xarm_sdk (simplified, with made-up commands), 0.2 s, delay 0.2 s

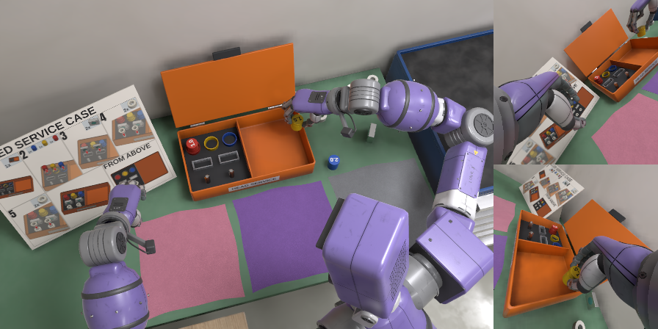R 553 -200 128, 18 10 -98, 85 48 20, 24, tips 15 27 124, 24 65 125, 6 66 125, -10 42 56. L 590 258 203, 13 -11 -98, -75 64 -17, 37, tips 15 -20 124, 21 -73 126, 4 -73 125, -12 -73 121. Base. Camera 114 297 1300, 33 -25 -91, -64 -77 -3
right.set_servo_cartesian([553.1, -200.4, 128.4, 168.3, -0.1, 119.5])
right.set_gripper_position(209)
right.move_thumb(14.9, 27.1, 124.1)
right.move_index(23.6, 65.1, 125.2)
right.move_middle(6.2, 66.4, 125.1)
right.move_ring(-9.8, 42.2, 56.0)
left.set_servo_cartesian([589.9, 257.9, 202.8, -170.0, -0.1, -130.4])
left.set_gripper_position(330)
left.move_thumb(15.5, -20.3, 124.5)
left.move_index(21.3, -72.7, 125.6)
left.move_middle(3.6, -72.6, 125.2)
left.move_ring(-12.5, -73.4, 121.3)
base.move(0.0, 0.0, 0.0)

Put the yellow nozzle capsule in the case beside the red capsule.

right.set_servo_cartesian([591.4, -145.9, 128.4, 168.0, 0.0, 119.5])
right.set_gripper_position(77)
right.move_thumb(15.9, 40.8, 120.4)
right.move_index(22.6, 58.2, 123.3)
right.move_middle(5.9, 60.5, 123.1)
right.move_ring(-9.8, 41.8, 56.2)
left.set_servo_cartesian([589.9, 257.9, 202.7, -169.9, -0.2, -130.4])
left.set_gripper_position(329)
left.move_thumb(15.2, -20.0, 124.4)
base.move(-0.1, -0.1, 0.0)
